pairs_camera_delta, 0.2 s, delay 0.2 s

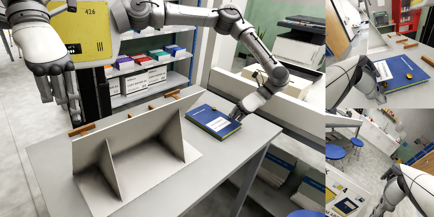R -188 -11 401, -4 84 55, 59 46 -66, 71, tips 9 -10 133, 17 107 136, 7 47 81, -11 43 72. L 313 33 919, -34 58 74, 71 -35 61, 16, tips 16 -28 122, 18 -73 124, 6 -47 80, -11 -44 71. Base. Camera 565, 4 -84 -55

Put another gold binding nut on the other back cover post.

R: position x=+0 y=+0 z=+0 grip=+1 thumb thumb_x=+1 thumb_y=+0 thumb_z=+0 index index_x=+0 index_y=+5 index_z=-2 middle middle_x=+0 middle_y=+0 middle_z=+0 ring ring_x=+1 ring_y=+0 ring_z=+0 | L: position x=-6 y=+10 z=+14 rotation rx=+0.1 ry=+0.0 rz=+0.1 grip=+1 thumb thumb_x=+0 thumb_y=+0 thumb_z=+0 index index_x=+0 index_y=+0 index_z=+0 middle middle_x=+0 middle_y=+0 middle_z=+0 ring ring_x=+0 ring_y=+0 ring_z=+0 | base forward=+0 left=+0 turn_left=+0.0
